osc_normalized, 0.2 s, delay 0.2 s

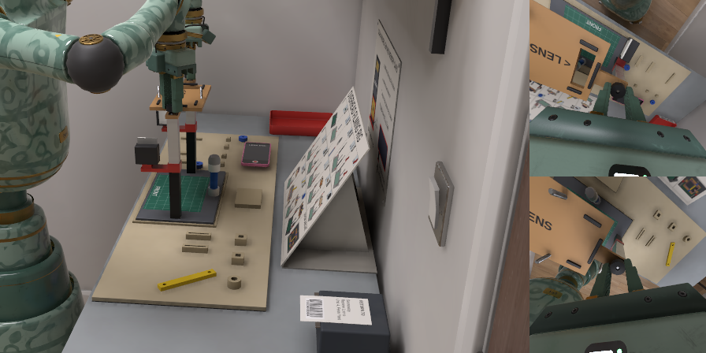R 418 -111 278, 3 0 -100, 71 -71 2, 25. L 419 146 277, 3 0 -100, -24 97 -1, 25. Base. Camera 656 -1549 741, -3 92 -39, 100 5 4

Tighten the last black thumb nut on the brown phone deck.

[-0.001, -0.003, -0.001, 0.027, -0.001, -0.709, 0.68, -0.002, -0.005, -0.001, 0.019, -0.001, -0.709, 0.66, 0.000, 0.000, 0.000]
